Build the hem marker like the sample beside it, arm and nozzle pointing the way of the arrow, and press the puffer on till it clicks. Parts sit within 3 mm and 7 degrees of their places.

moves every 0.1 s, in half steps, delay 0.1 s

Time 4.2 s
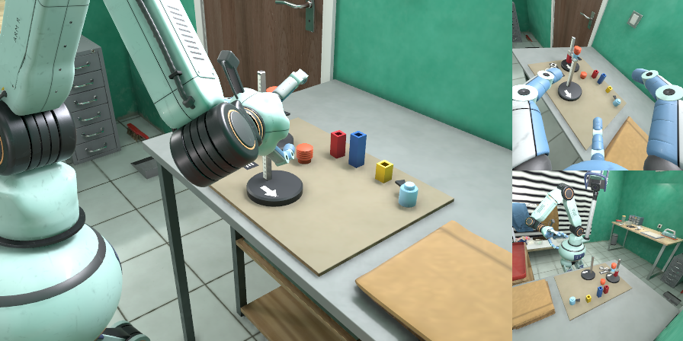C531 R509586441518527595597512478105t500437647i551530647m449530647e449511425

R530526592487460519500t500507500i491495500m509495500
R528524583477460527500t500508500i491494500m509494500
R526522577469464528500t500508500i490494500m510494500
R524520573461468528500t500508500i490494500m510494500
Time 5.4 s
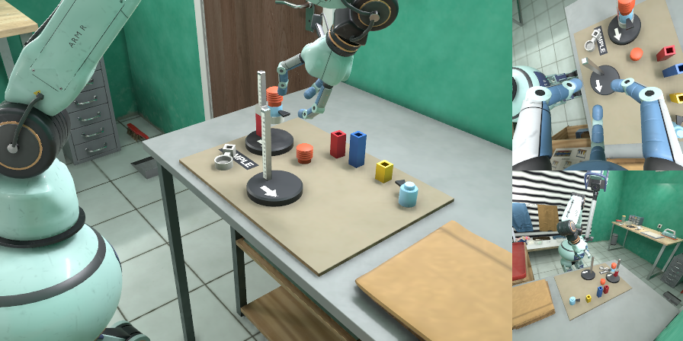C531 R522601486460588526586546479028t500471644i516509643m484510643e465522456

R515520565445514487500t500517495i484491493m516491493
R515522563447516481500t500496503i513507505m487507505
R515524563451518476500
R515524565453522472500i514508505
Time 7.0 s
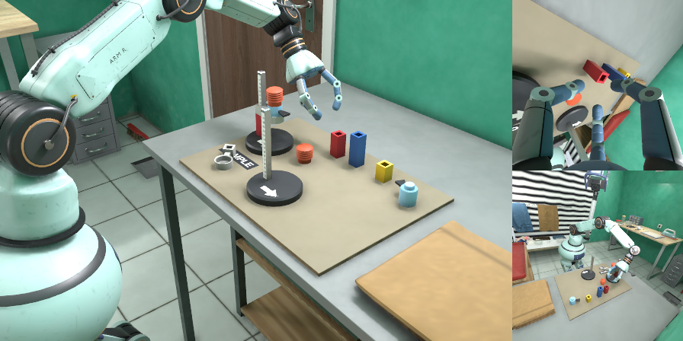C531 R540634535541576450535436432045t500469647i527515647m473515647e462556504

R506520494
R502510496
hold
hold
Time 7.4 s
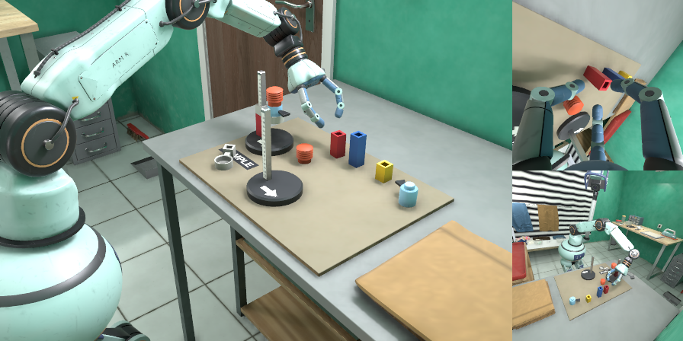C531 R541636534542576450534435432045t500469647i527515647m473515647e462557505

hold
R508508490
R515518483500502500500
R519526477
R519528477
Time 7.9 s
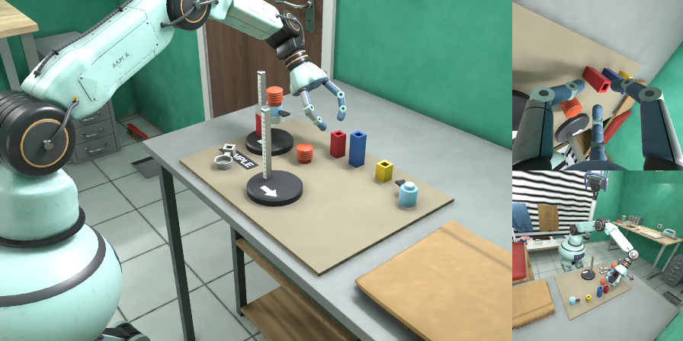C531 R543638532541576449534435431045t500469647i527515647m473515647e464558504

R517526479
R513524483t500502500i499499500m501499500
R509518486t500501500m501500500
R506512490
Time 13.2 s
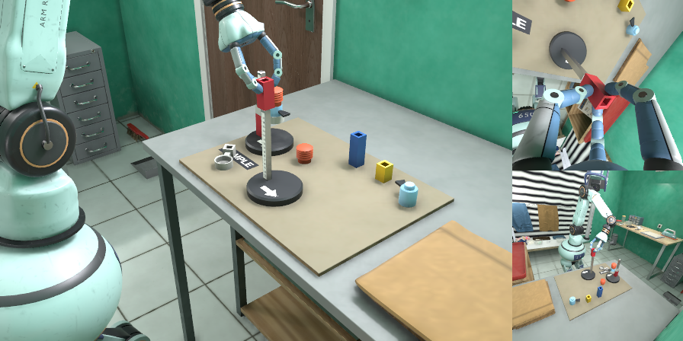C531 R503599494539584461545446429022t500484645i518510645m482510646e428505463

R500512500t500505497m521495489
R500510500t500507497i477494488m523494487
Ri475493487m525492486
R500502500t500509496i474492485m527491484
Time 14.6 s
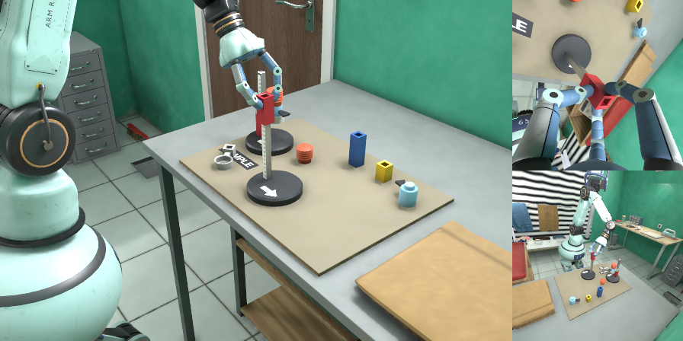C531 R503611494539583461545446429022t500484644i519509645m482509645e433507467

R498578498
R498578498
R498576498
R498568498
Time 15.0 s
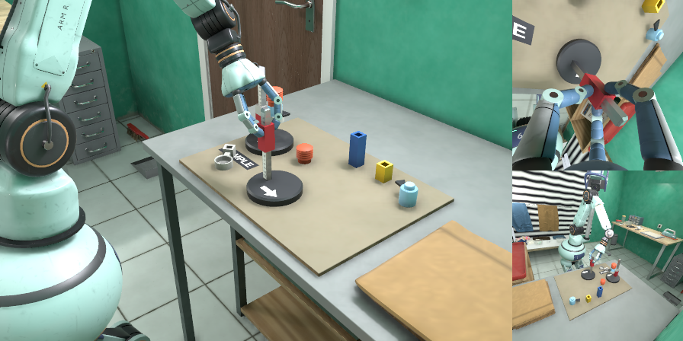C531 R503626494539583461545446429021t500484644i519509645m483509645e439513475

R498560498
R498550498
R498540498
R500528498
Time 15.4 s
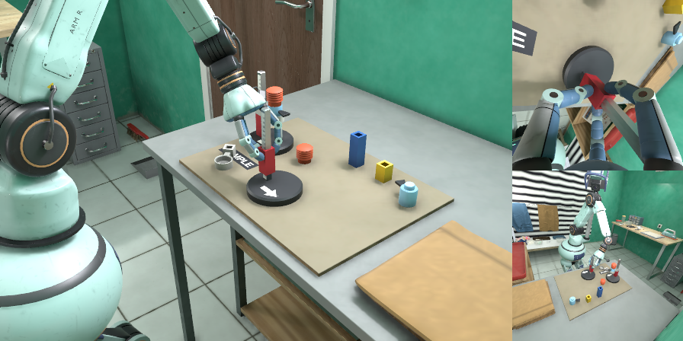C531 R503638495539583461545446429021t500484644i519509645m483509645e444518481

R500518500
R500508500
hold
R500504498
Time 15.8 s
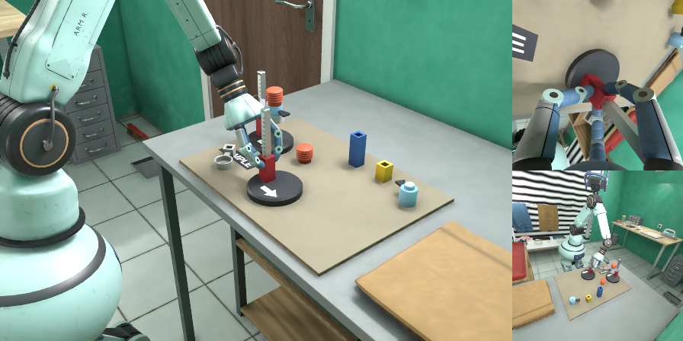C531 R503641495539583461545446429021t500485644i519509645m483509645e445519482

hold
R500500500
hold
hold
hold
R500500500
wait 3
Rm521489488
Rt500506497i489495495m510494495
Rt500499500i500500501m500500501
Rt500498500i502501500m498501500
Rt500496500i503502500m497502500
Rt500490501i506504500m494504500
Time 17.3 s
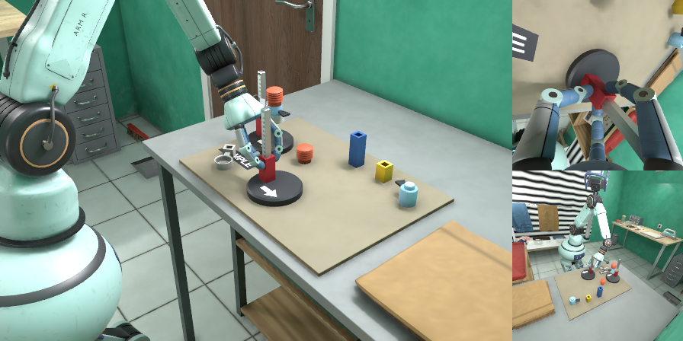C531 R503641495539583461545446429026t500483644i522510646m481510646e445519482

Rt500489502i506506500m493504500
Ri504504501m495503501
Ri500502500
R494490506t500498501i499500501
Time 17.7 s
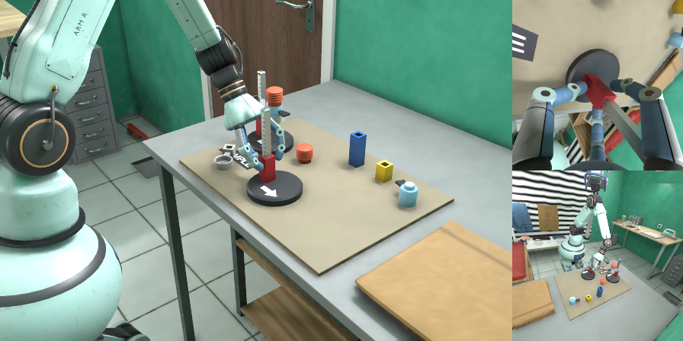C531 R503641495539583461545446429042t500472646i527515646m475514647e445519482

R485474513t500497500i500501500m499501500
R469458526m498501500
R450450542t500498500i501500500m499501500
R441462549514504509500t500494500i505502500m495503500
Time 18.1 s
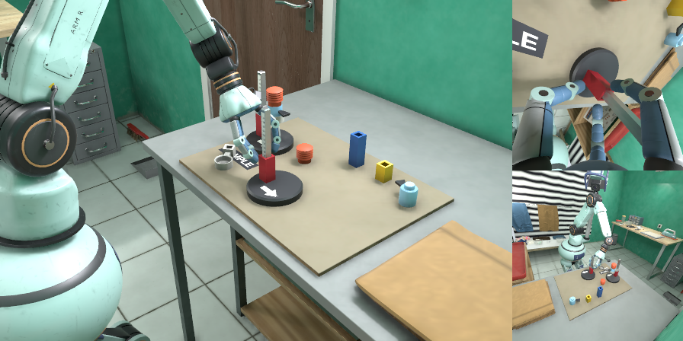C531 R498635499539583461545446429045t500469646i526516646m473515647e439515480

R438480547533506522500t500498501i502501501m499501500
R442494541545508530500t500493500i507504500m494504500
R448504535549508530500t500495500i505503500m495503500
R458514532545508528500
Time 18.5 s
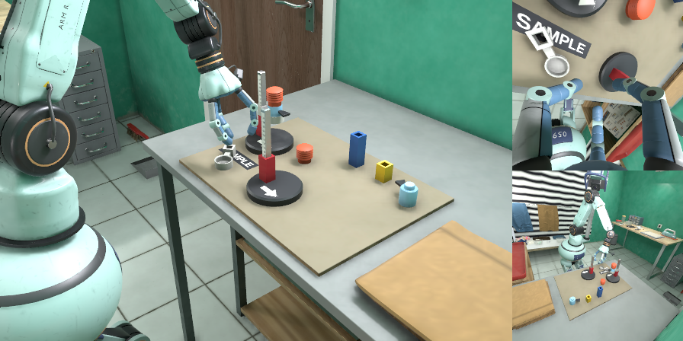C531 R484631509524595482548472417055t500464647i531518647m470518647e433509471

R467524528537506526500
R479528519527504517500
R492530510515504511500
R498524504508502506500
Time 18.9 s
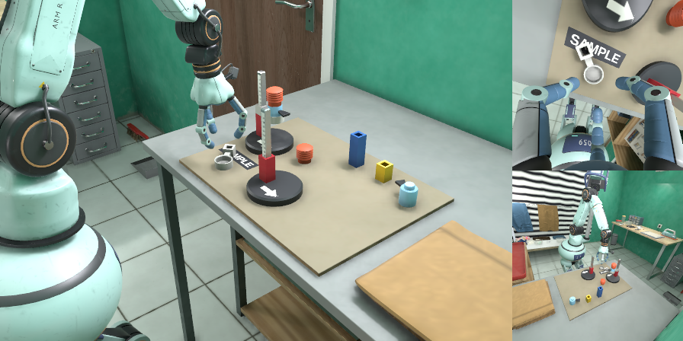C531 R477636515508600505547500411062t500461646i534519647m466519647e435509470

R500514502
hold
hold
R500504500
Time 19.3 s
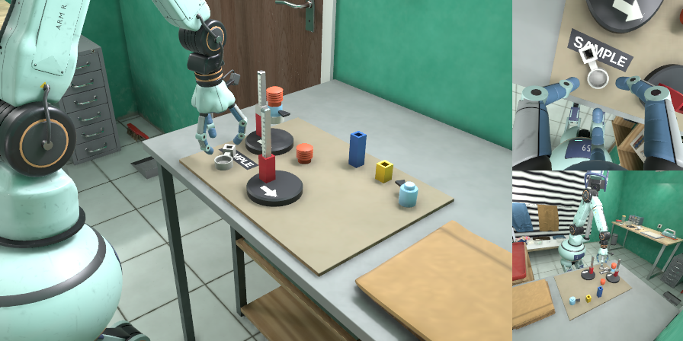C531 R477639516506600507546503411062t500461646i534519647m466520647e436510471

R502516502
R502528502502502498500
R504538504
R504542504i499500500m501499500
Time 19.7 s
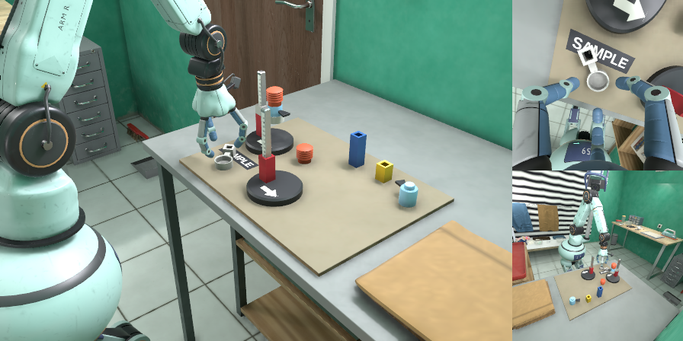C531 R478644516507599508545504411062t500461646i534519647m466520647e439512474

R504540504t500505499i493496498m507496498
R502534502t500504500i497498500m503498500
R500524500t500506499i492495498m508495498
R500516500t500501501i500500501m499500501
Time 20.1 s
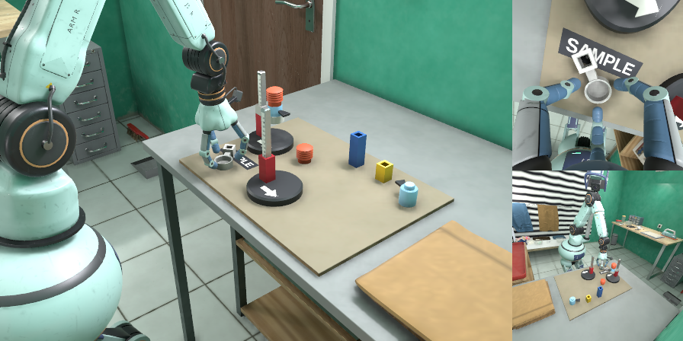C531 R478652517507599508545504411053t500465646i530517646m470517646e443516479

R500508500i501501501
Rm497502501
Rt500499500
Rt500505500i496497500m504498501
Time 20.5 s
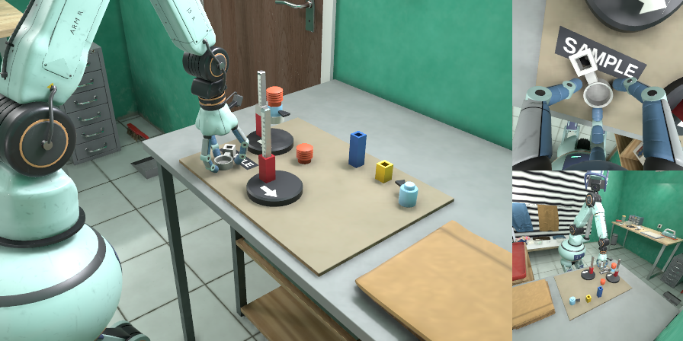C531 R478653517507599508545504411052t500465647i530517647m471516646e443517479

hold
Rt500505500i495497500
R502502502t500505500i495498500m505497500
Rt500505500i495498500m506497500
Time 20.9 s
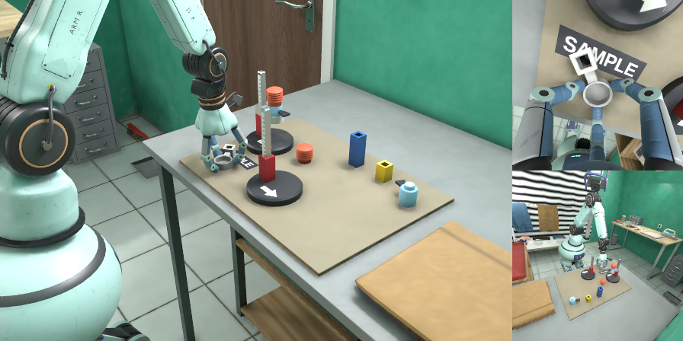C531 R478653517507599508545504411042t500471647i525515647m474514647e443517479

Rt500501500i499500500
Rt500504499i494496498m506497498
Rt500513494i484490492m517491492
Rt500521491i475485486m526486486
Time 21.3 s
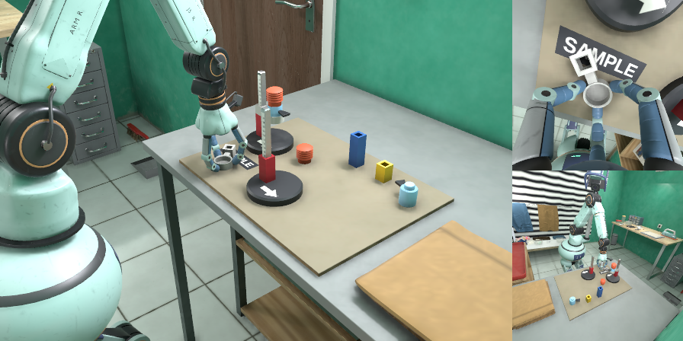C531 R478653517507599508545504411038t500473646i523514646m476514647e444517479

Rt500523490i473484485m527484485
Rt500521490
Rm526484485
hold
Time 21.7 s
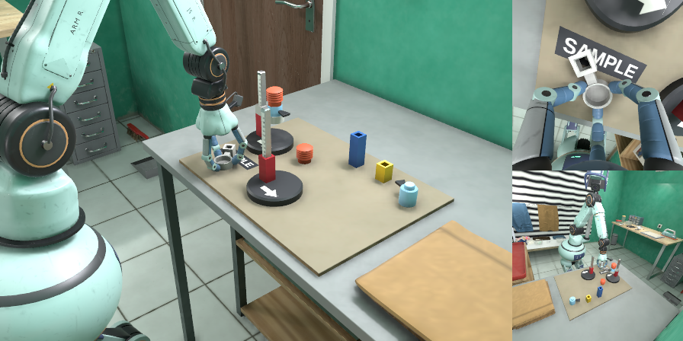C531 R478653517507599508545504411037t500474646i523514646m477514646e444517479

hold
R498478498
R496454494500498500500
R489434477500488500500
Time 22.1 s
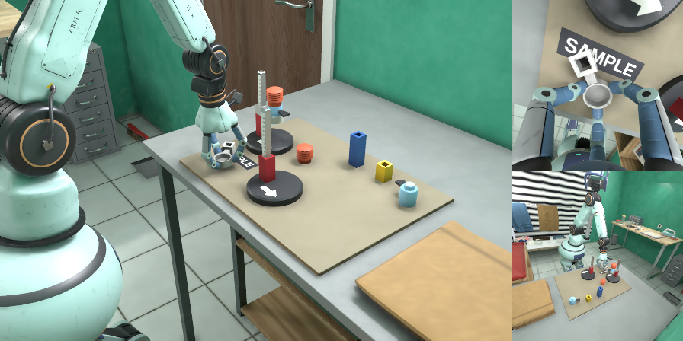C531 R478646516507599508547504412037t500474646i523514646m477514646e441514476

R484424461500476500500
R490422453500468500500
R502428452500464502500
R512436455498462502500
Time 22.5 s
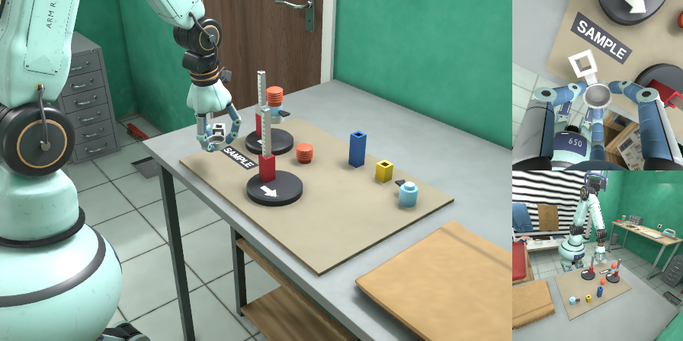C531 R476630506505599510567504426037t500474646i523514646m477514646e430505462

R516440455498462502500
R520444457498464500500
R524444457498464500500
R528444455498462502500
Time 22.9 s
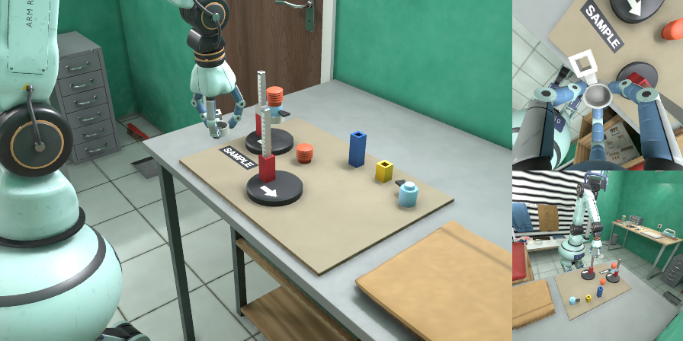C531 R480619497502599510583504445037t500474646i523514646m477514646e423502454

R534444452500462502500
R543440448500464500500
R553436445498466500500
R563440445498478500500
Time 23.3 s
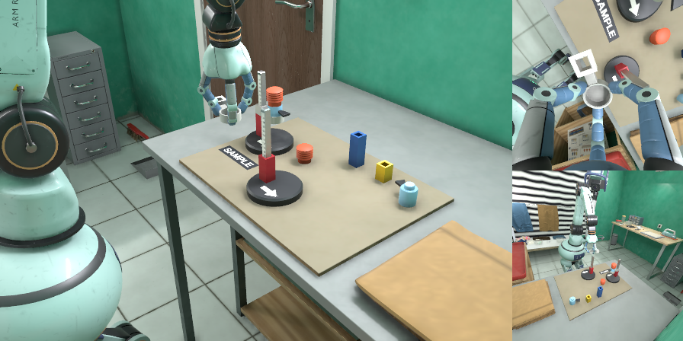C531 R490604484499599510596504471037t500474646i523514646m477514646e420501451

R569448449498490500500
R570468465
R567490483
R550508498
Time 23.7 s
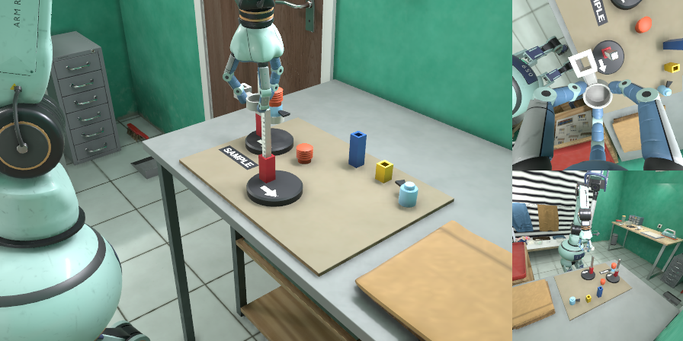C531 R505598478498599510596504474037t500474646i523514646m477514646e428502453

R528516505m526483485
R512512507
R504506502
R500502500
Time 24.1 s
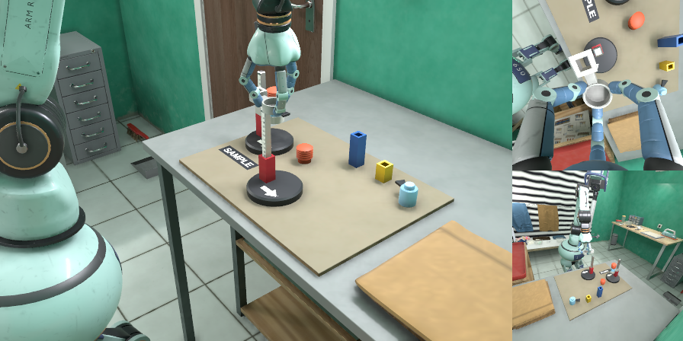C531 R507600479498600509596504474037t500474646i522514646m476513646e432504454

R500502500
hold
hold
hold
R506506508
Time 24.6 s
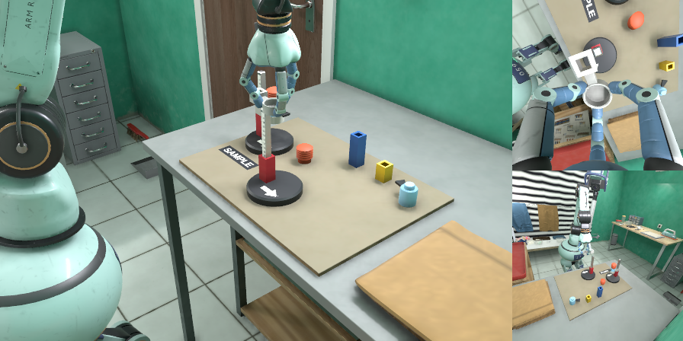C531 R507601479498600509596504474037t500474646i522514646m476513646e432504454

R513512517500498498500
R515516519
R511514515500498498500
R507512510
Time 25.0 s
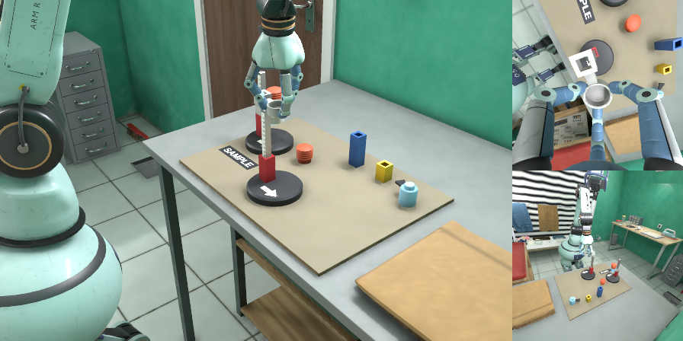C531 R510603482500600509597503475037t500474646i522514646m476513646e435505455

R504512504
R502514502
R500514500
R500512500
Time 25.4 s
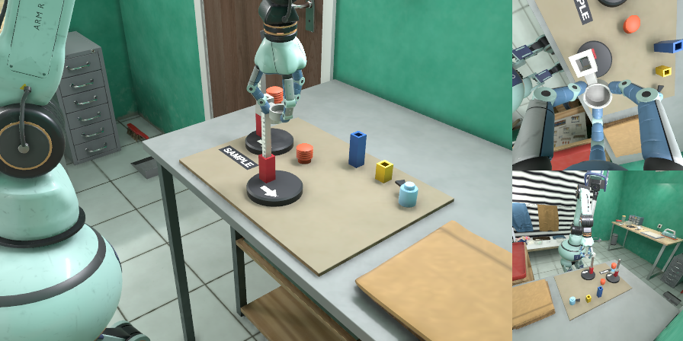C531 R511606483500600509597503475037t500474646i522514646m476513646e437506456

R500510500
R500508500i476484486
hold
hold
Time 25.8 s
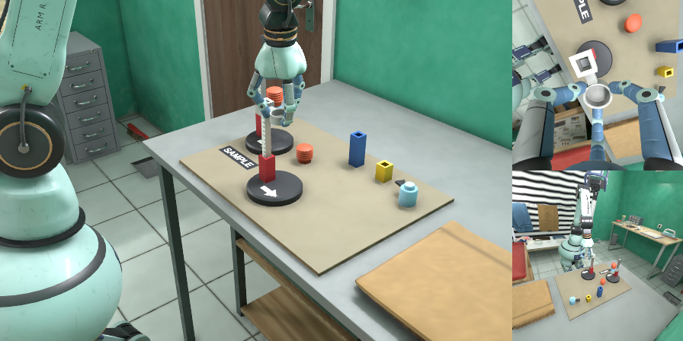C531 R511608483500600509597503475037t500474646i522514646m476513646e437506456

hold
R500510500t500521491i475485486m527485485
R500526502
R500546502
R498562500
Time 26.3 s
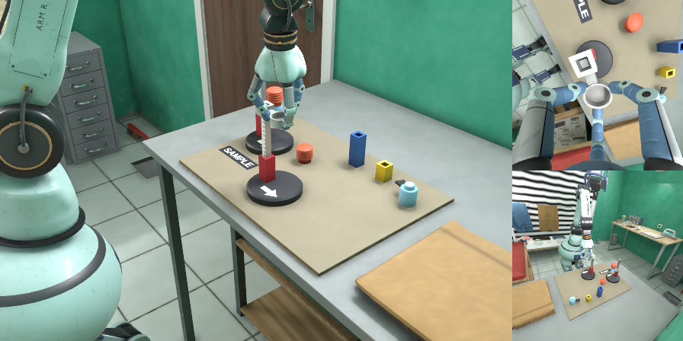C531 R511612483500600509597503475037t500474646i522514646m477514646e440507457

R500566500
R498566500
R498560500
R500550500498498500500
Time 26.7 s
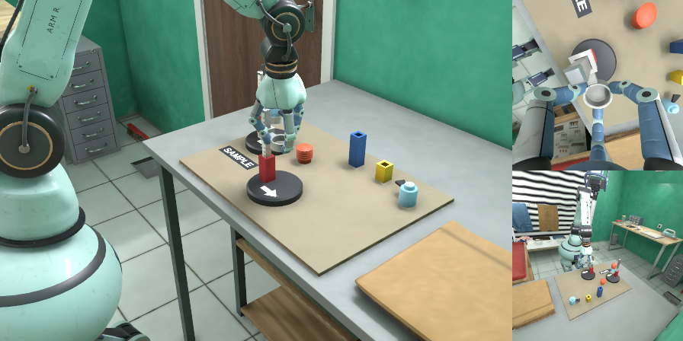C531 R511628483500600509597503475037t500474646i522514646m477514646e447511460

R500536502
R500524500500500500500
R498514500
R498506500
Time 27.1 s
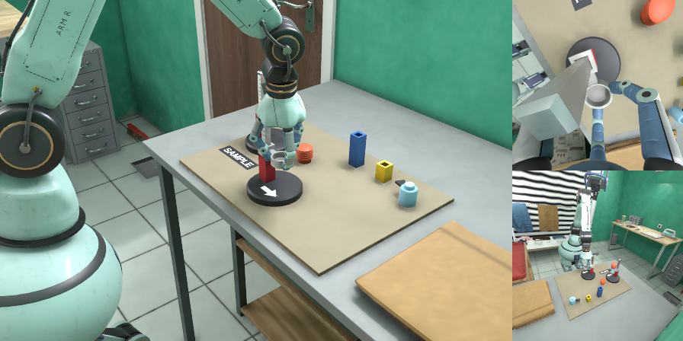C531 R511634483499600509597503476037t500474646i522514646m476514646e450513461

hold
hold
Rt500511496i486491494m514492494
Rt500499500i499500500m501500500
Rt500498500i502501500m498501500
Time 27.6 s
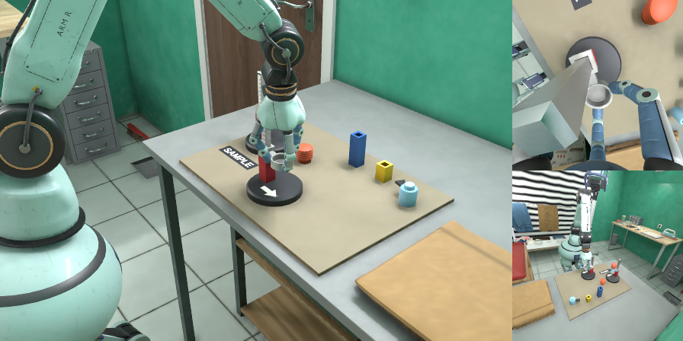C531 R511634483499600509597503476038t500474646i522514646m476514647e450513461

R500502500t500496500i503502500m497502500
Rt500493500i506503500m495503499
Rt500493500i507502500m494503499
Ri505501500m496502500
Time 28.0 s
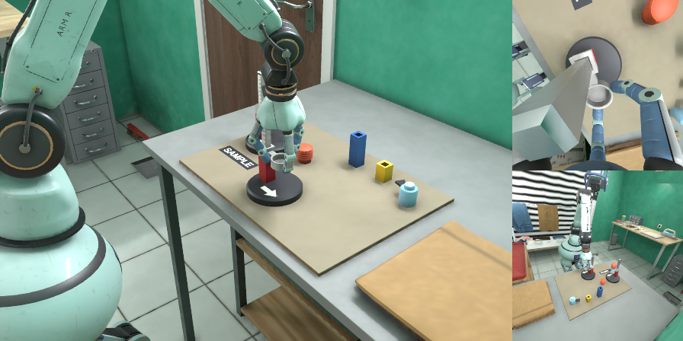C531 R511634483499600509597503476051t500467646i528517646m471517646e450513461

Rm499500500
R500488500
R500470498t500500501
R510452493500502500500
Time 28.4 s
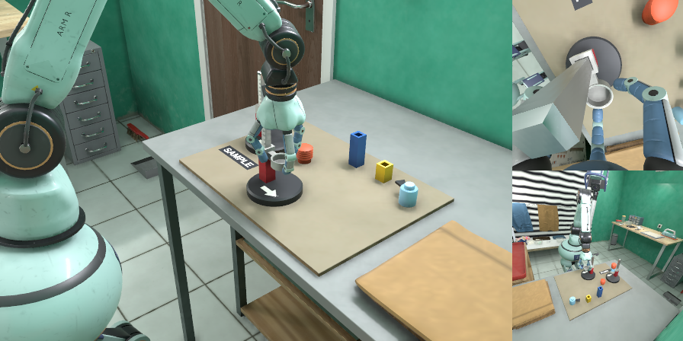C531 R511631483499600509597503476054t500465646i530518646m470518646e449512460

R531442488502506500500
R557450483502510500500
R581468480502516500500
R595488479502522500500
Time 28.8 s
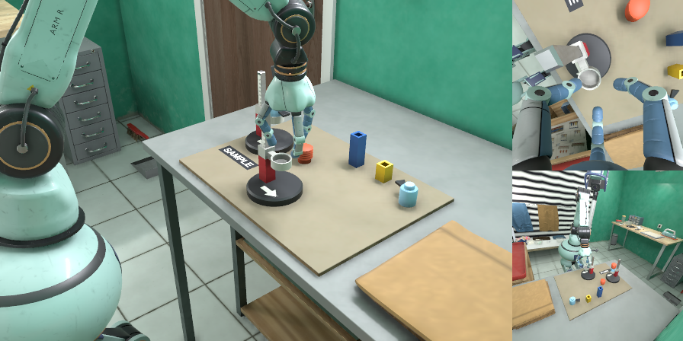C531 R522621479500599510595503468054t500465647i530518646m470517646e451513458

R599500477504526498500
R597506477506526498500
R597508479506528498500
R597514481504528498500
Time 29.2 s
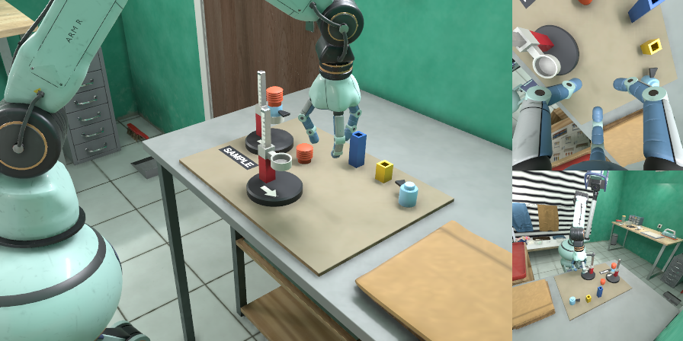C531 R544621474502599514586505450054t500465647i530518646m470517646e465522456

R597520481506528498500
R595524483506526498500
R591530484504522498500
R579534488504518498500
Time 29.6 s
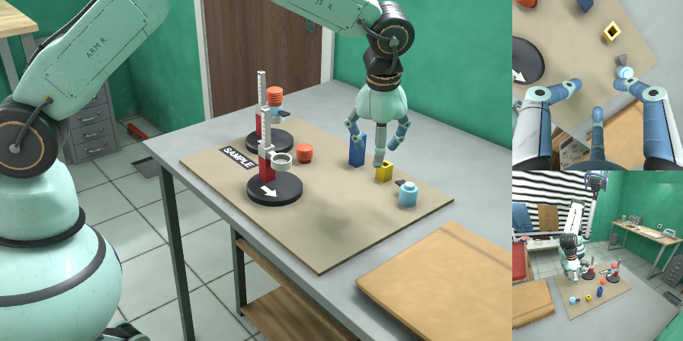C531 R562625471505599516576507436054t500465647i530518646m470517646e480537454

R565538491504514498500
R544536498502510498500
R522532503
R508524504
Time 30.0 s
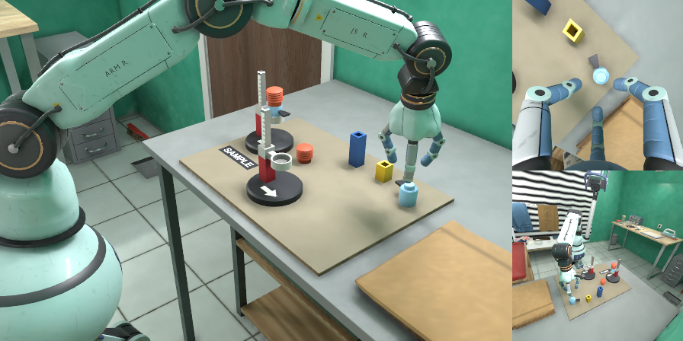C531 R575634469506598518570508429054t500465647i530518646m470517646e488549453

R504512502
hold
R500502500
hold
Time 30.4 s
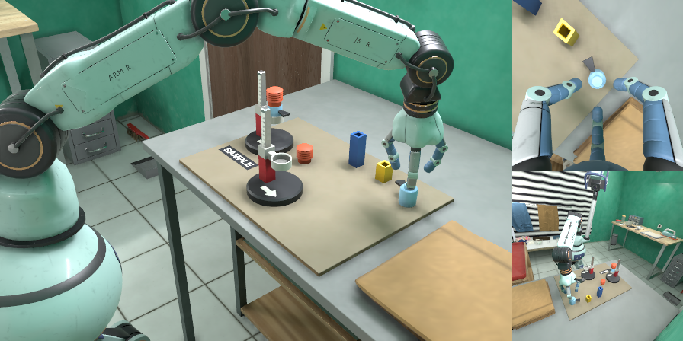C531 R576635470507598518570508429054t500465647i530518646m470517646e489550453

hold
hold
R500518504500502502500
R500538508t500502500i499500500
R502546510t500501500
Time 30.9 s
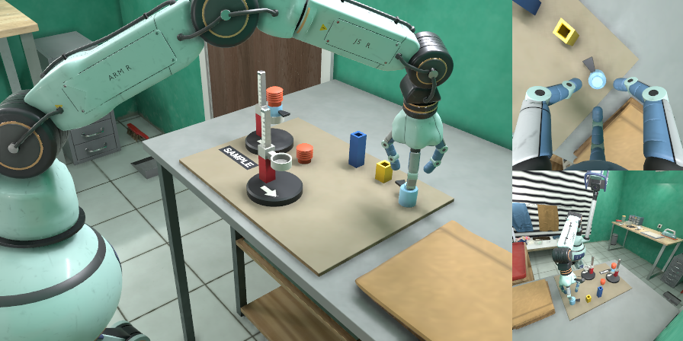C531 R576638470506598518569508428054t500465647i530518646m470517646e490552453

R504542510t500504500i497498500m503498500
R502536506502502500500t500505499i495497499m506497499
R502524504t500502500i498498500m503498500
R500512502t500506498i493496498m507496498
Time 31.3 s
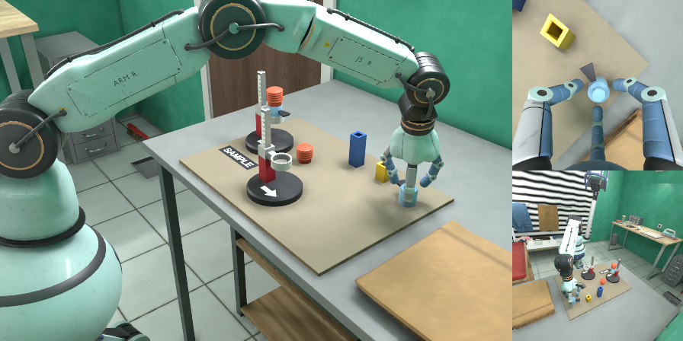C531 R576647472506598518569509428046t500469646i527516646m473516646e491556454

R500504500t500499501i500500501m499500501
hold
Rt500503501i498499501m502499501
Rt500505500i496498500
